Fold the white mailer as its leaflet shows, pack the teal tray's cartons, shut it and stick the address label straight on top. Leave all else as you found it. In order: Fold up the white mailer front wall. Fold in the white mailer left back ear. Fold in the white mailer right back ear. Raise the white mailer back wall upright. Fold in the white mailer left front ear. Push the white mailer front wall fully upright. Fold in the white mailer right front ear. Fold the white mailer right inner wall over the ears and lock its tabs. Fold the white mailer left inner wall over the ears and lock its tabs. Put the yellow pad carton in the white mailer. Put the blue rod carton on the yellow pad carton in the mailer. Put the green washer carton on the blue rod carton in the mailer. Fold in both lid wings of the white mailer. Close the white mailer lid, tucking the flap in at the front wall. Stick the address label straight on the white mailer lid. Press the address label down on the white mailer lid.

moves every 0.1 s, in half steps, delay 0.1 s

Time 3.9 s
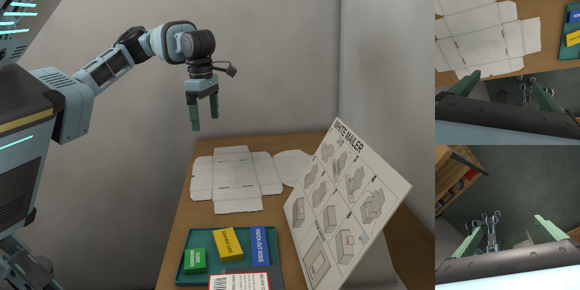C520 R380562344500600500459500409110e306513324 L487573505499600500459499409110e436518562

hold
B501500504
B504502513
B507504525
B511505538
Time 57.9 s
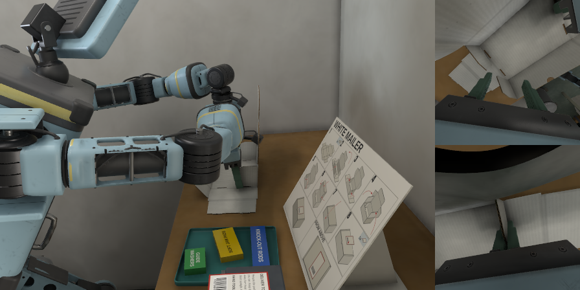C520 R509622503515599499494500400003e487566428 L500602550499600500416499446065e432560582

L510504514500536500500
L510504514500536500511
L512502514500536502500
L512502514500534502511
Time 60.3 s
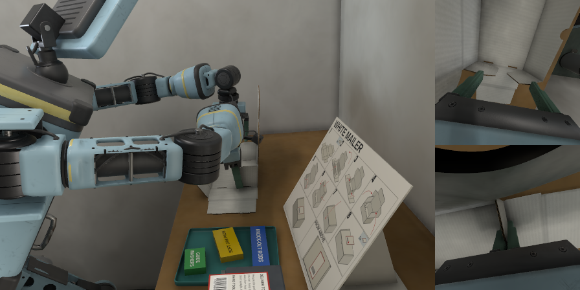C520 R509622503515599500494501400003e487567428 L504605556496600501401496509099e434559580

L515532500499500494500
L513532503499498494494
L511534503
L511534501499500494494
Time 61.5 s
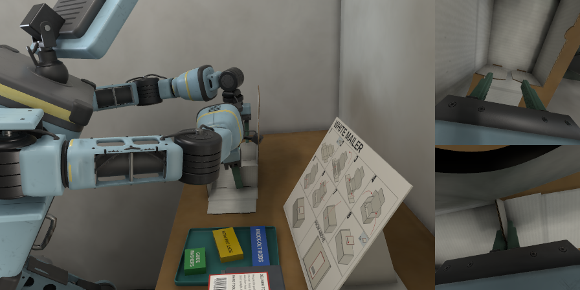C520 R509622503515599500494501400003e487567428 L509607555501600500400501510061e436560578

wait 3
L493536506
hold
hold
R501512498499498502517
R500492498
R494462500
R488434503498500500500
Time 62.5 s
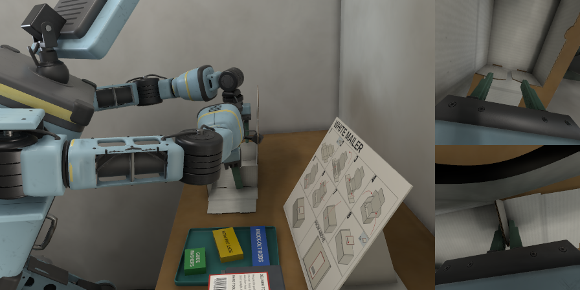C520 R509621503514599499494500400017e487566428 L509607555501600500400501510060e435560578

R484426504 L495534505
R474430504499500502493e503458503
R451452504498500507500
R426476502496502509488
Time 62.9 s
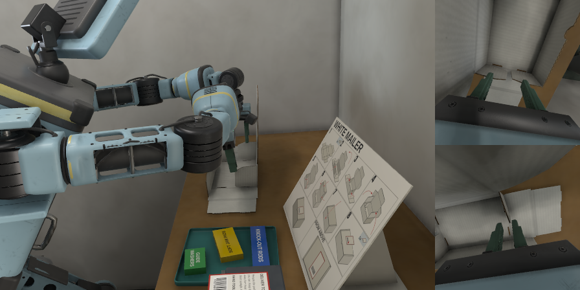C520 R504606503514599499494500400020e488558428 L509607555501600500400501509060e436560578

R412492503497504511500 L495534505
R408498502497504511494e497496511
R412506501495502512500e496498509
R424518500497502511500e495510514
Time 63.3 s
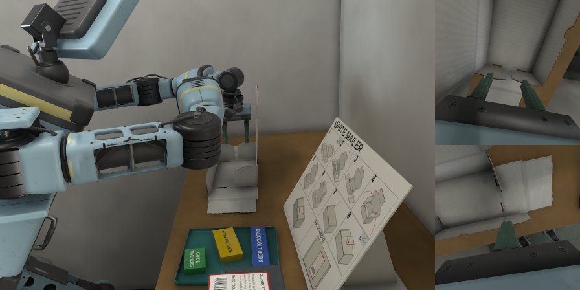C520 R485602503507600496492497400000e487557429 L509607555501600500400501509060e436560578

R454548499
R488572495
R508568482
R519548470504500499500
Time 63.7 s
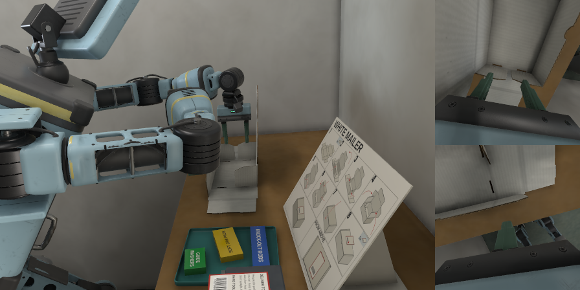C520 R474611502502600495491495401000e487563430 L509607555501600500400501509060e436560578

R538524464507500496500
R552510462509500494500
R558504475514500488500
R558502494519500487500e510496448
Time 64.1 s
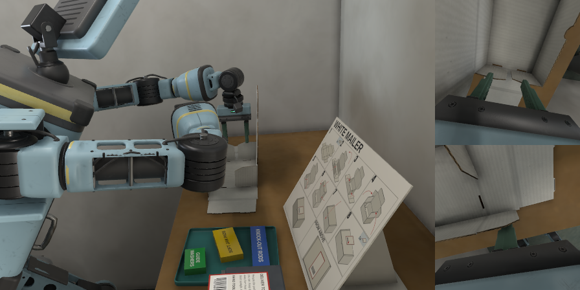C520 R482617494505600500491500400000e489567419 L509607555501600500400501509060e436560578

R560502516522500499500e505500464
R560502534520498514500
R547504554511496526500 L495534505501500506500
R527504567501496531500
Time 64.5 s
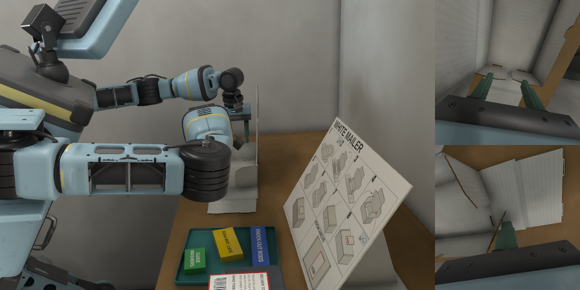C520 R494617496506599515492515402000e490568412 L509607555501600500400501509060e436560578

R506504566492498527500
R490502558486498520500
R479502547485498514500
R478502534488500509500
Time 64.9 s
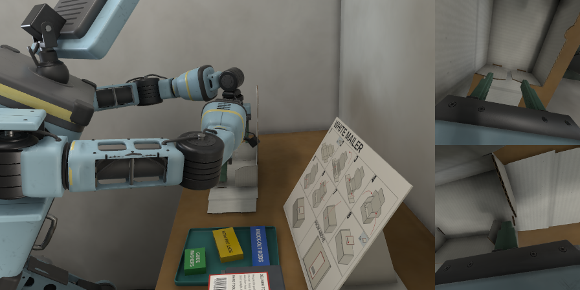C520 R496618508487598512491511401000e486568429 L509607555500600500400500510060e436560578

R486502518493500504500
hold
R502502501
hold
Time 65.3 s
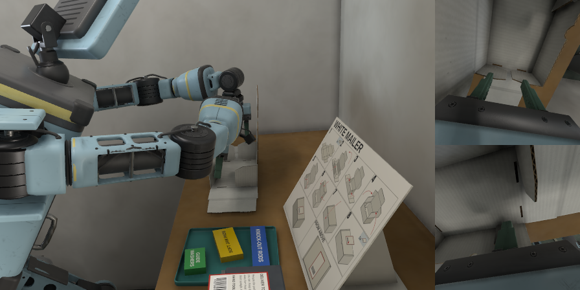C520 R492617514481598505492503400000e483567437 L509607555500600500400500510060e436560578

hold
hold
R505502503
hold
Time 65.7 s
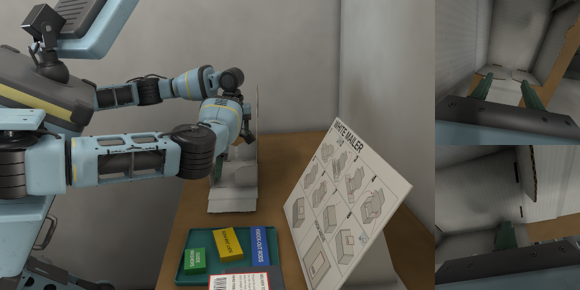C520 R492617514481598505492503400000e483567437 L509607556500600500400500510060e436560578

hold
R503504503
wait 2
R510470508496500491500
R519438512493502479500
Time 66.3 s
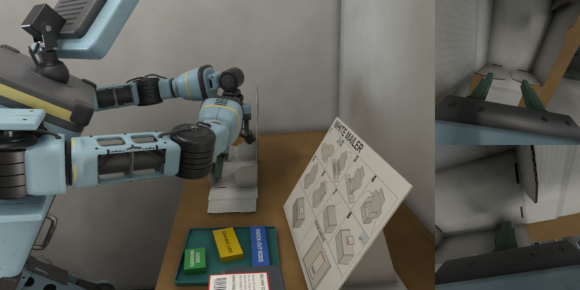C520 R493618514481598505492503400000e483567437 L509607555500600500400500510060e436560578

R521428509494502475500e500438510
R517442494495502479500
R516464455497500488500
R513490419
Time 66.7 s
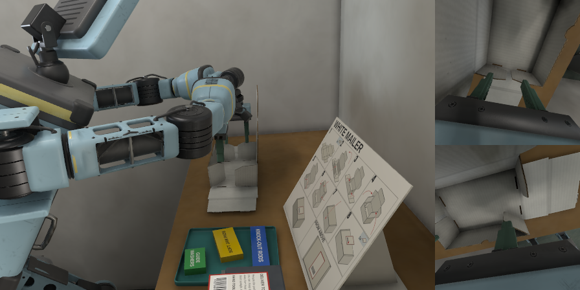C520 R496605515496600501491500400000e483556439 L509607556500600500400500510060e436560578

R510504401
R508512399
R508522399e521512394
R508532401
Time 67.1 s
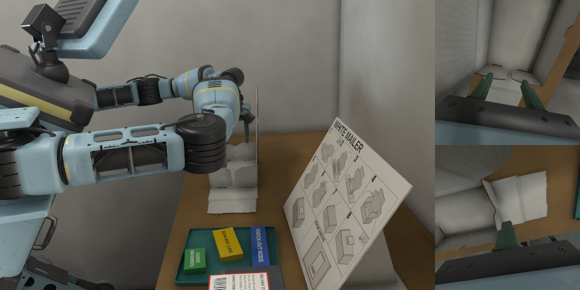C520 R498602497500600500491500400000e490558418 L509607555500600500400500510060e436560578

R509536403
R507538405
R507540414
R507542428
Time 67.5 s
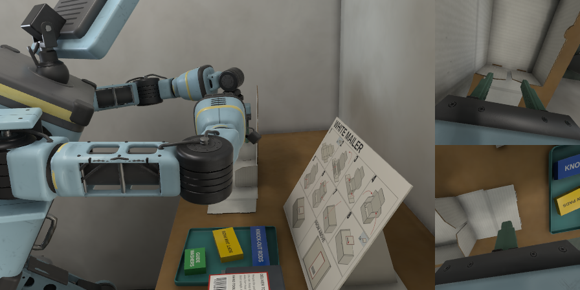C520 R499609472500600500491500400000e491562396 L509607555500600500400500510060e436560578

R503548456
R502550485
R502534500e498510500
R502512501e500498500
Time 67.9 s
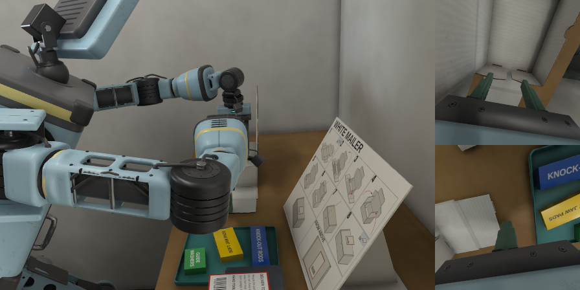C520 R500619461500600500491500400000e489567386 L509607555500600500400500510060e436560578

hold
hold
hold
R503506503
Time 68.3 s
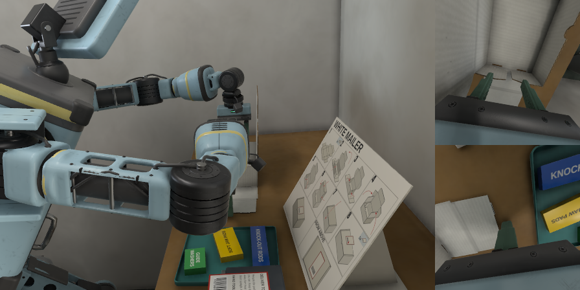C520 R500621461499600500491500400000e489567385 L509607555500600500400500510060e436560578

R501508506
R501508504
R502508501
R504510501
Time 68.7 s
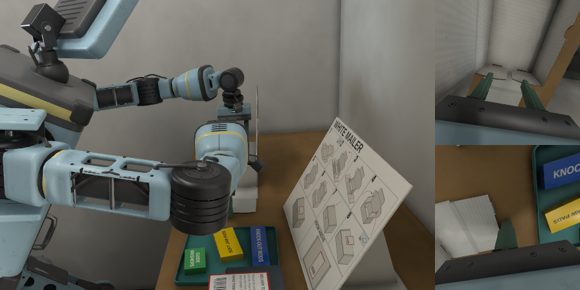C520 R499622462499600500491500400000e489568386 L509607555500600500400500510060e436560578

R502510501
R503508503
R503508503
R502502501
hold
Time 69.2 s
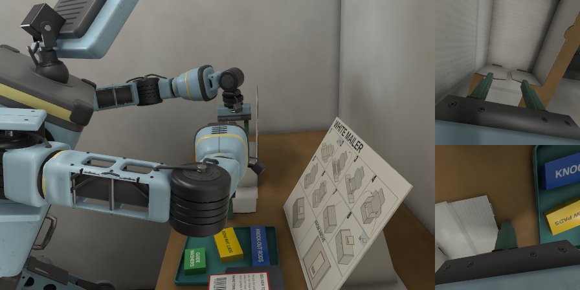C520 R499623462499600500491500400000e489568386 L509607555500600500400500510060e436560578

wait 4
R503502503
R504502507
R504502509
R502502510
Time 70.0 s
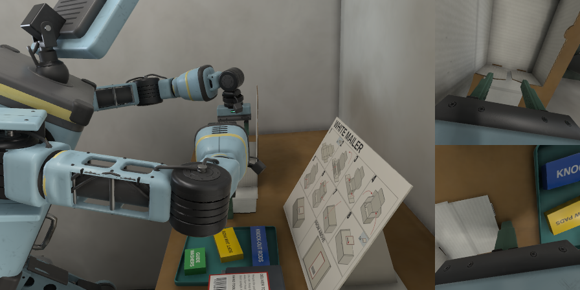C520 R500623462499600500491500400000e489568386 L509607555500600500400500510060e436560578

R502502510
R502502510
R504502509
R504502509
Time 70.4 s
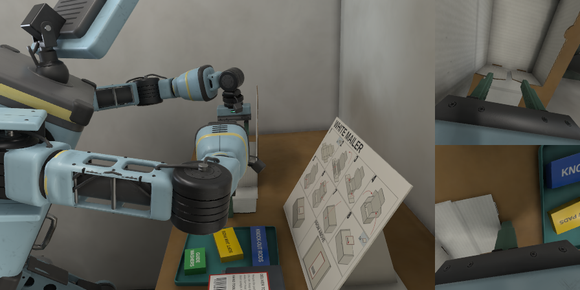C520 R500623464499600500491500400000e489569388 L509607555500600500400500510060e436560578

R502502508
R502502508
R502502510
R502502501
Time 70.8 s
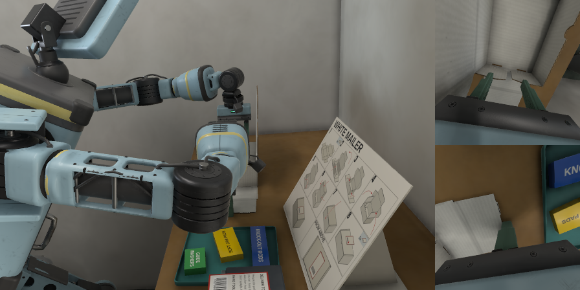C520 R500623465499600499491499400000e490569389 L509607555500600500400500510060e436560578

R502502501
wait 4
R502502508
R503500512
R503490514
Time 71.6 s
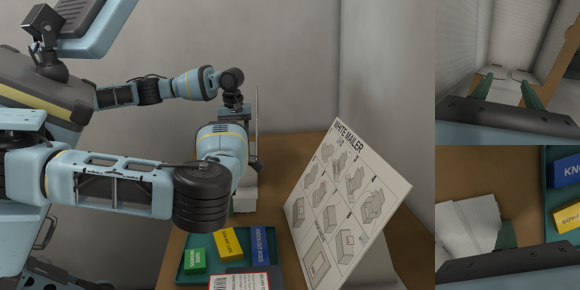C520 R500623465499600499491499400000e490569389 L509607555500600500400500510060e436560578

R504476516
R503462522
R505454528
R504452532
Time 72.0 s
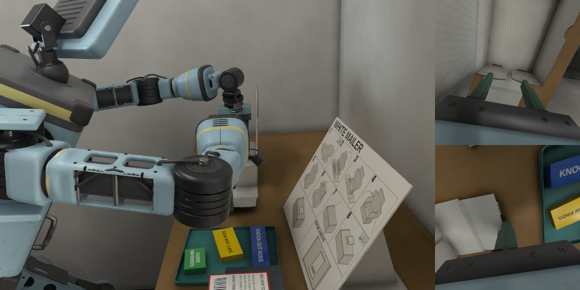C520 R500618466499600499491499400000e490567391 L509607556500600500400500509060e436560578

R505456528
R500486494
R498522459
R498554459e491520455
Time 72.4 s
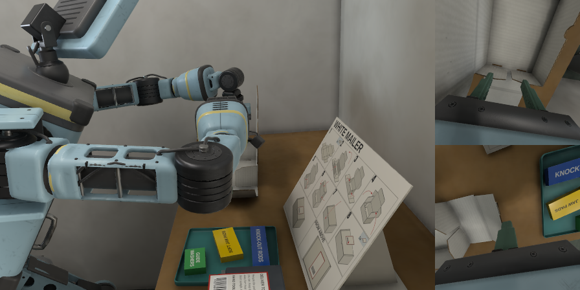C520 R500610468499600499491499400000e491563393 L509607556500600500400500510060e436560578

R501566481
R502548508
R504518524
R505482528
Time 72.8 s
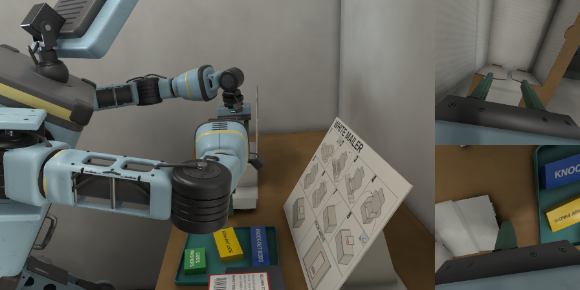C520 R500621463499600500491500400000e489568388 L509607556500600500400500510060e436560578

R506456525500500500510
R506442532502500500509
R505442538504500499524
R507444544508500500500
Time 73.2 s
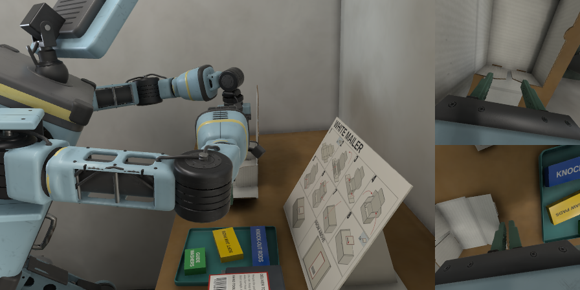C520 R500613468499600499491499400007e491565393 L509607556500600501400500509060e436560578

R508446548512500499539
R508454556514502499500e503478530
R509464562516502498526e503478528
R510474565516500498500e501488531
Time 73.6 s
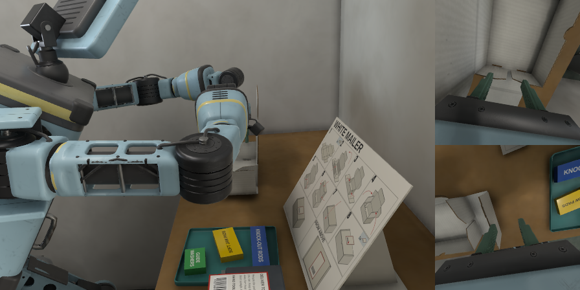C520 R501602476500600506491506401046e492560399 L509607556500600500400500509060e436560578

R510486564516500498500
R507494562514500499500
R507502554512500499500
R505504536
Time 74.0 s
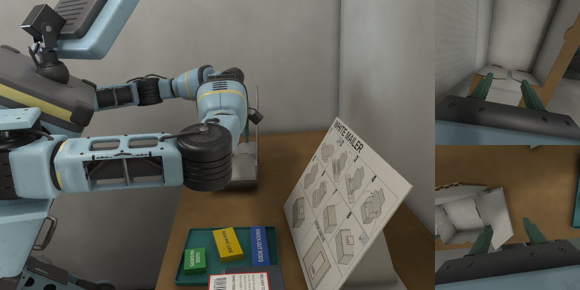C520 R502597491501598519491519402065e492559406 L509607556500600500400500509060e436560578

hold
hold
hold
R505506521503500497500
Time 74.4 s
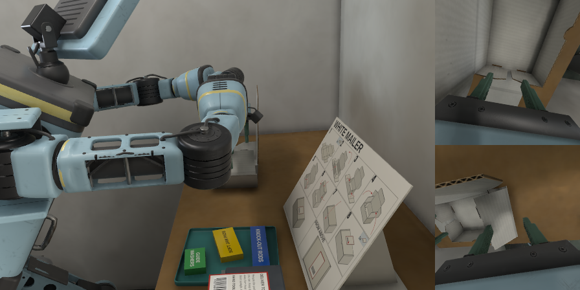C520 R503597495502598522491522403065e491559409 L509607556500600500400500509060e436560578

R508512541507502494500
R511516543508502492500
R511520536508504490500
R512526532506504484500
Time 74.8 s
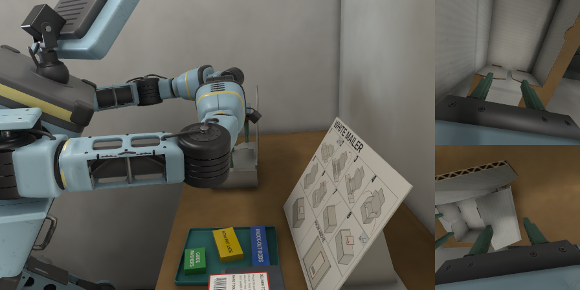C520 R504599502506596526491526404065e491560413 L509607556500600500400500509060e436560578

R513530526503506481500
R513530519499506480500
R514530513495506479495
R514530507488508478500
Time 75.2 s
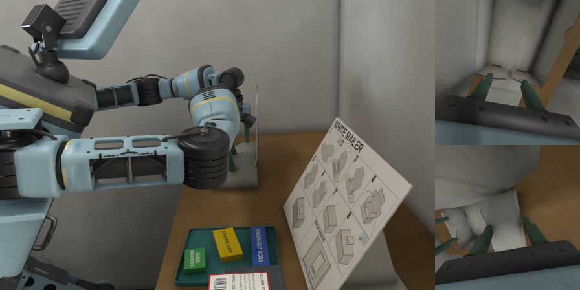C520 R506604507520594528492530405065e490563416 L509607556500600500400500509060e436560578

R514528505480508478495e492486535
R513524501476506477500e490480544
R512522499472504480494
R514524497470502481500
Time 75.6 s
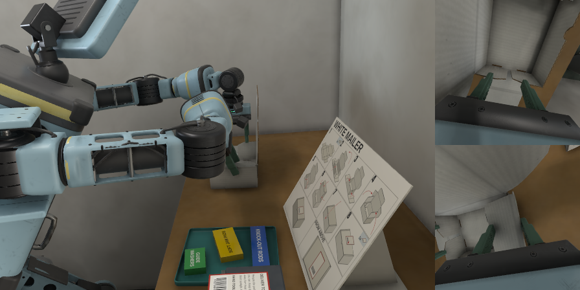C520 R507608508535592517491521403055e489560423 L509607556500600500400500509060e436560578

R516524496470502481493
R513524495471502483500
R510522491473500482500
R511518487474498480500
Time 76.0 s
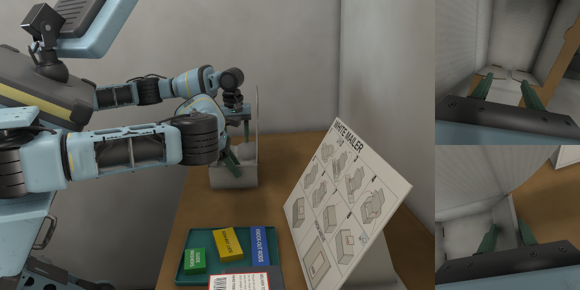C520 R509613507550587495491499400043e485559434 L509607556500600500400500509060e436560578

R511516487478498479482
R510510491490500486500
R506506492502500493484
R504506493508500498500
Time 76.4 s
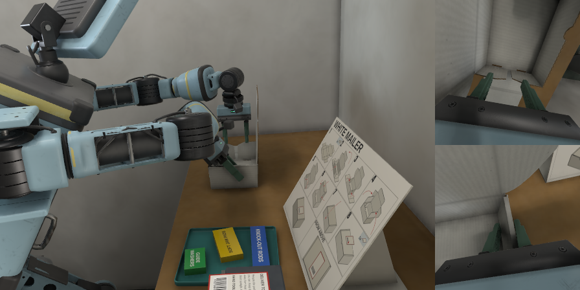C520 R511615505561577484491486401028e483559438 L509607556500600500400500509060e436560578

R503508497510502500490e508498484
R503508497514502499492e510498481
R504508499514502499494 L496534501
R504508499508502500495
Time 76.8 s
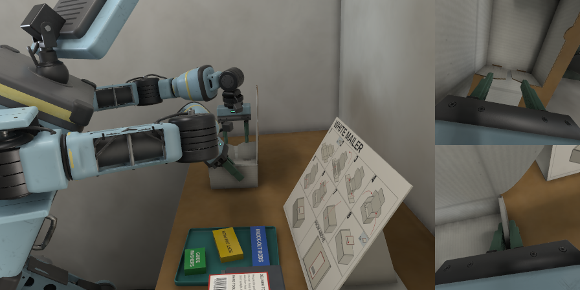C520 R511615503563577492492496400009e486559433 L509607556500600500400500509060e436560578

hold
hold
hold
R503514497500502500508
R503520497
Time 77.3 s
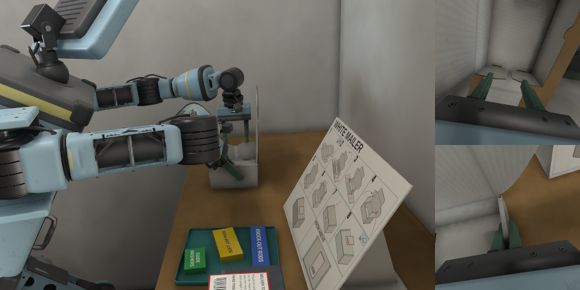C520 R511615504563577495492500400008e486559432 L509607556500600500400500509060e436560578

R503526497
R503528497
R503530497499500502508
R503530497
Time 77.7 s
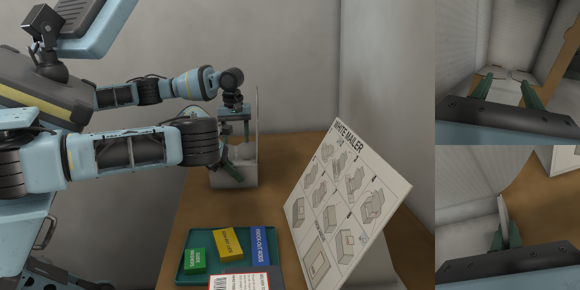C520 R511617504564577495491501400009e486560432 L509607556500600500400500509060e436560578

R503532497
R503534497500502500500
hold
hold
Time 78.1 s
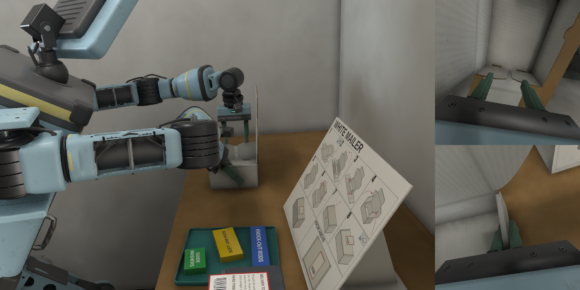C520 R510618504562578495491501400009e486561431 L509607556500600501400500509060e436560578

hold
R506524499499500494490 L497502505499498504506
R506518499 L496474509499494504476
R506512499 L493470520500484500500
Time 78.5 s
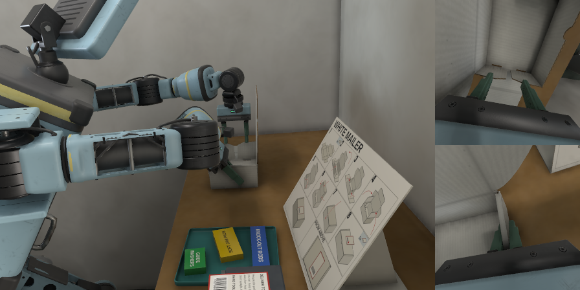C520 R510618504562579495491501400009e486561431 L509607556500600501400500509060e436560577

R505506497 L486482526500474500460
R504504484 L481500521500466500461
R503504472499498496500 L480504511500462500468
R502506467 L483506504500464500500
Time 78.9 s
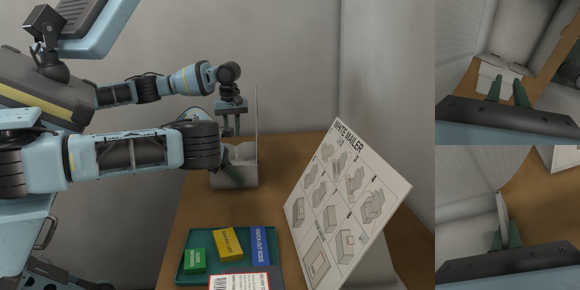C520 R511618503562578495491501400008e487561430 L506603561499600500401499490017e433559581

R500506465499496496500e509496471 L488508503500464500500
R498506467499496496500e509490471 L493512506500464500500
R500506465500496498500e509496469 L498512507500462500500
R500506465500496498500 L498514507500462502500
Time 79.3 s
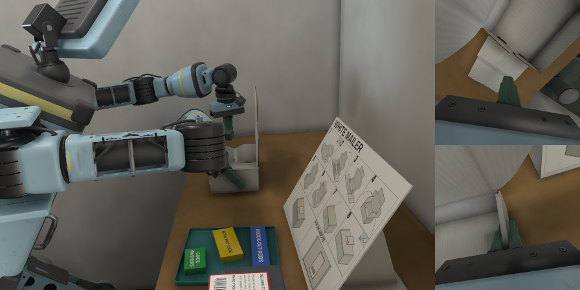C520 R510618496563578496493501400008e489560423 L503604562499600500407499463000e430560583

R500506465500494498500 L498514507500464502500
R498506467 L498514507500464500500e493500506
R498504467500496498500 L498512507500464500500
R498504467499496496500 L496510507500464500500
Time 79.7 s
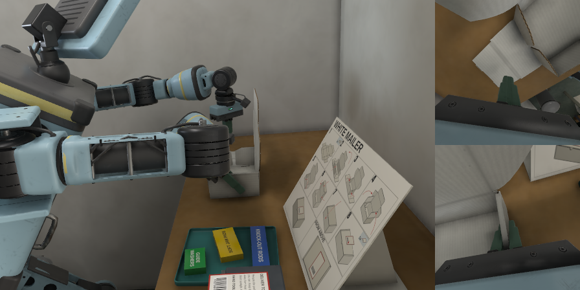C520 R510618489562578498496501400008e490559416 L502607563498600500419498441000e429561584

R500504465499496496500 L496512507500462500500
R500504465500496498500 L496514507502462500500
R499508469500496498500e503494470 L496514507502464500500
R500518482 L499512519500466500500
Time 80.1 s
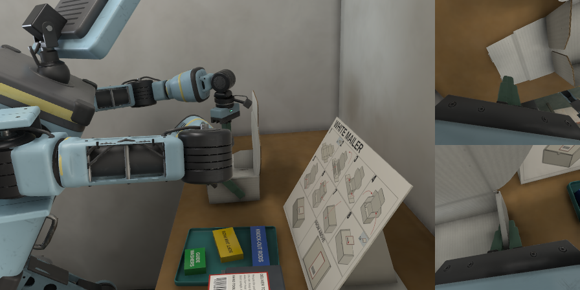C520 R510618482563578499498501400008e492559408 L501609565498600500440499420000e428563585

R500528490 L502512533500466500500
R500530494 L506516533500466500500
L506518525500466500500
L504520516500466500500
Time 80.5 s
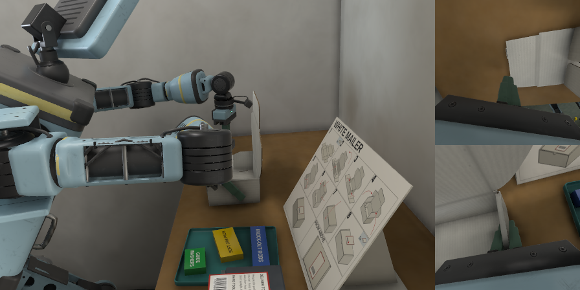C520 R510618480562579500499501400008e492559406 L501612570498600500464499407000e427564586

L502522510500468500500
L503524505500468500500
L502522501502468500500
L502514500502480500500
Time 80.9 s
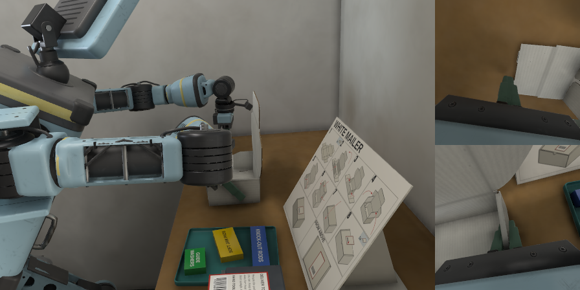C520 R509618480562579500499501400008e492559406 L501616573498600499488499401000e426566586

L502504500500494500500
hold
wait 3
L504500499
hold
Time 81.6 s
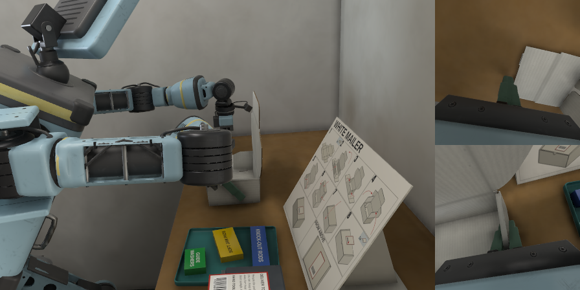C520 R509618480562579500499501400008e492559406 L501618573498600500501500400000e426567586

L501500498
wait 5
R500528494
hold
hold
L513516503500502500500
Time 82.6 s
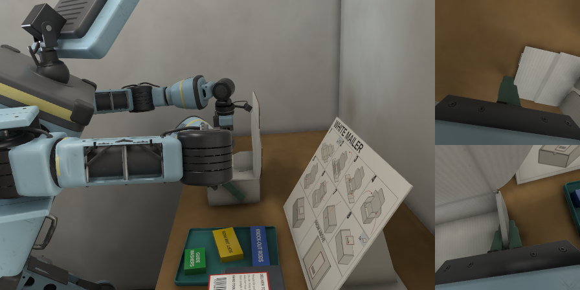C520 R509618480562579500499501400008e492559406 L501618573498600500501500400000e426567586

L522530505500504498500
L515524502
hold
L502502500
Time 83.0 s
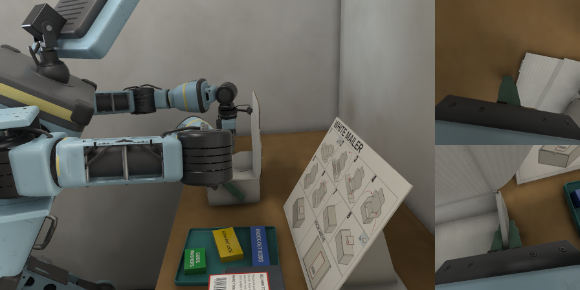C520 R509618480562579500499501400008e492559406 L504622574499600499499499400000e428569584

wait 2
L502504501
L502508501e499492502
L502510500e499494502
L502508500e498502500
L502508500
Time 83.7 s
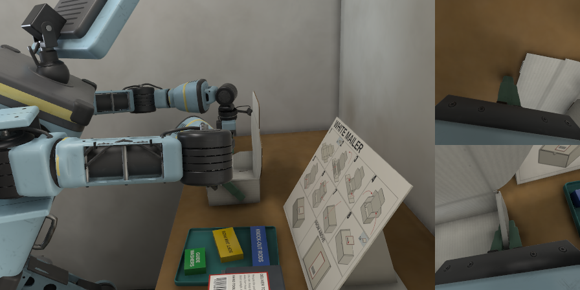C520 R509618480562579500499501400008e492559406 L504623574499600500499500400000e428568584

L502508501
L502508501
L502502500
hold
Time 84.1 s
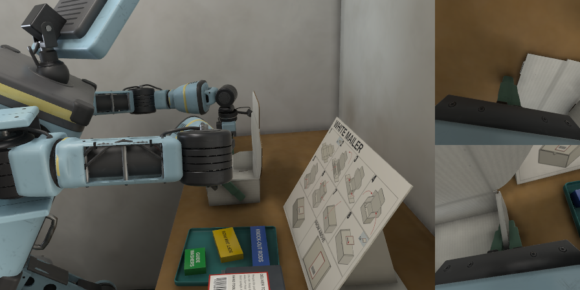C520 R509618480562579500499501400008e492559406 L504624574499600499499499400000e428569584

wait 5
L503502497
L503502495
L502502493
L502502493
L502502493
